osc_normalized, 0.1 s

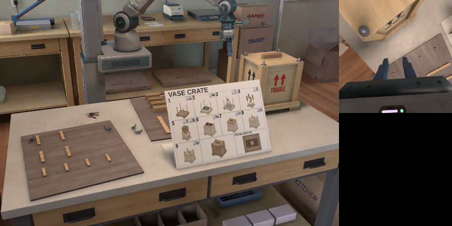R 477 -466 285, 11 -8 -99, -51 -86 1, 33. Base. Camera -383 -1979 776, 30 85 -44, 94 -33 1

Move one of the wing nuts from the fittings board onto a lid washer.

[-0.136, -0.022, -0.043, 0.000, 0.000, 0.000, 0.40, 0.000, 0.000, 0.000]
